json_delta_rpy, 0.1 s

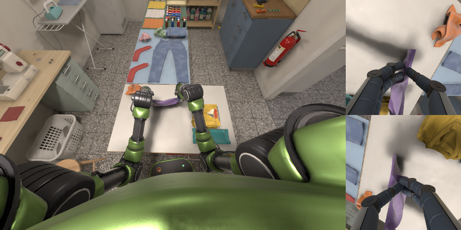R 534 -121 997, 24 5 -97, -91 -33 -24, 0, tips 0 -9 143, 12 0 146, -12 3 145. L 533 72 999, 24 -5 -97, 97 7 24, 2, tips 0 12 145, 12 -7 147, -12 -5 146. Base. Head -9 63. Camera 96 -10 1634, 45 -7 -89, -15 -99 0

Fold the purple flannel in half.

{"right": {"position": {"x": 0.0, "y": 0.0, "z": 10.2}}, "left": {"position": {"x": 0.0, "y": 0.0, "z": 10.4}, "grip": 0.00}}
